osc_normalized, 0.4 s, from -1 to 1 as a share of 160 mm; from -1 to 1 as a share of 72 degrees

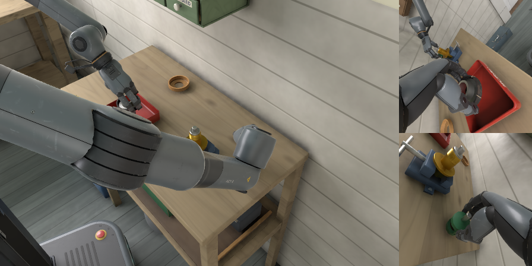R 630 -213 64, 31 0 -95, 20 98 7, 41, tips 17 17 124, 26 77 125, 6 72 124, -14 43 56. L 399 148 69, 28 7 -96, -24 97 0, 69, tips 17 -1 124, 27 -86 125, 6 -85 124, -14 -43 57. Base. Camera 283 -704 788, 26 63 -73, 91 -42 -4

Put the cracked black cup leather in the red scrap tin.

[0.000, 0.000, 0.000, 0.000, 0.000, 0.000, 0.48, 0.000, 0.000, 0.000, 0.000, 0.000, 0.000, 0.000, 0.000, 0.000, 0.000, 0.000, 0.000, -0.010, 0.022, -0.227, 0.000, 0.000, 0.000, -0.13, 0.000, 0.000, 0.000, 0.000, 0.000, 0.000, 0.000, 0.000, 0.000, 0.000, 0.000, 0.000, 0.000, 0.000, 0.000]
